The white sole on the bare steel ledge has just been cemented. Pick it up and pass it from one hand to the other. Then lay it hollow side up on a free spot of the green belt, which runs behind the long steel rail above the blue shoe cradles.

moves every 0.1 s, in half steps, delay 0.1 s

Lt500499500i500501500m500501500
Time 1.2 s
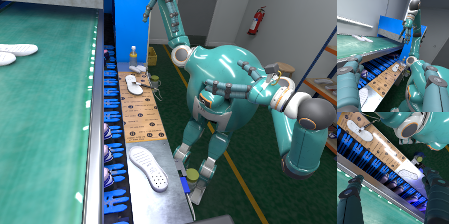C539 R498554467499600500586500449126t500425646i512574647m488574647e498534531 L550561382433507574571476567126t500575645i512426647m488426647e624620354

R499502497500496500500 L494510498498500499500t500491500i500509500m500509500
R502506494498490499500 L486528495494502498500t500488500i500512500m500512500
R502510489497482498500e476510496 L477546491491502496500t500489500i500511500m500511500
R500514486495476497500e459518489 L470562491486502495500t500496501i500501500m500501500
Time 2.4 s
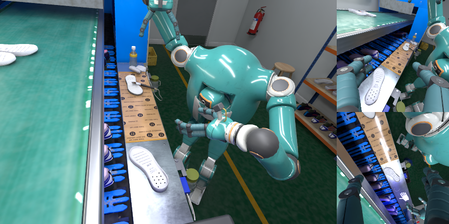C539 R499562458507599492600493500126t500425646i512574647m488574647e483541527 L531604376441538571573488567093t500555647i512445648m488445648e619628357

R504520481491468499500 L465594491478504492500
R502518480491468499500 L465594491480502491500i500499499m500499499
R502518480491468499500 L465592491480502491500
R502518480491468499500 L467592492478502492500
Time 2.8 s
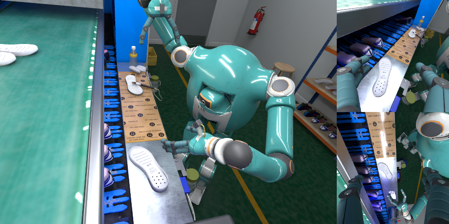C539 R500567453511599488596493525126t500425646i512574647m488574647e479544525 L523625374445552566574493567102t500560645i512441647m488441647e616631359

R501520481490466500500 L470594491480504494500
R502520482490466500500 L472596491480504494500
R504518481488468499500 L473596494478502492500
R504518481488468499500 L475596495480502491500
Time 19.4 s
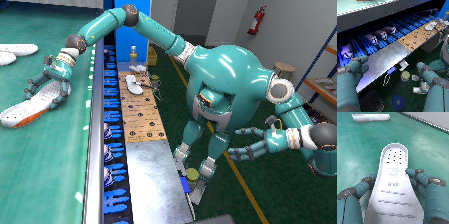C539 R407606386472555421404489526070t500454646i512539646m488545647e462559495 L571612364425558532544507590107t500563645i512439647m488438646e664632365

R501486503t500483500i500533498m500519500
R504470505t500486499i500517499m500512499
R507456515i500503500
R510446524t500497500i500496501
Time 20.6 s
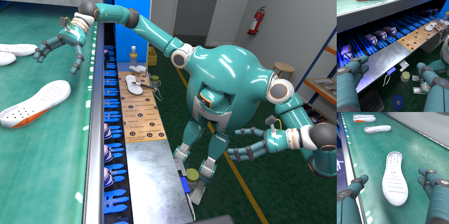C539 R416580409472554421404489526110t500436645i512563647m488563646e460569520 L571612364425557532544507590107t500563645i512439647m488438646e664632365

R505492513500500500500e491532503
hold
hold
hold
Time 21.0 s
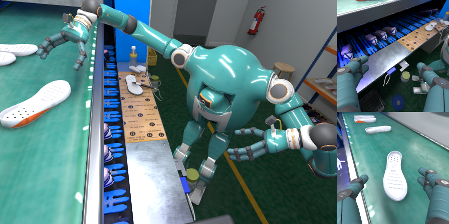C539 R417579411472554421404489526110t500436645i512563647m488563646e458577522 L571612364425558532544507590107t500563645i512439647m488438646e664632365

hold
hold
hold
hold
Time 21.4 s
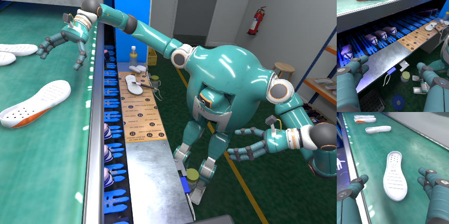C539 R417579411472555421404489526110t500436645i512563647m488563646e458577522 L571612364425558532544507590107t500563645i512439647m488438646e664632364

hold
hold
hold
hold
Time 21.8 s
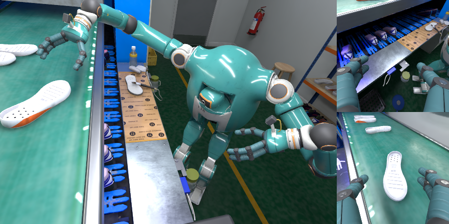C539 R417579411472555421404489526110t500436645i512563647m488563646e458577522 L571612364425558532544507590107t500563645i512439647m488438646e664632364

done
